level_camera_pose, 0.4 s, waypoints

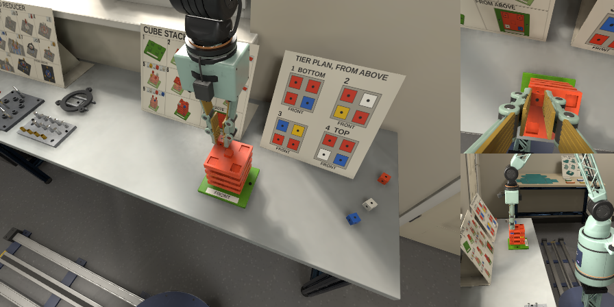R -42 461 391, 0 100 0, 93 0 -37, 21. Camera 619, -3 81 59, 100 4 0
R489615348500600500593500463021

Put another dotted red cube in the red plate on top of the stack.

R489615348500600500593500463034
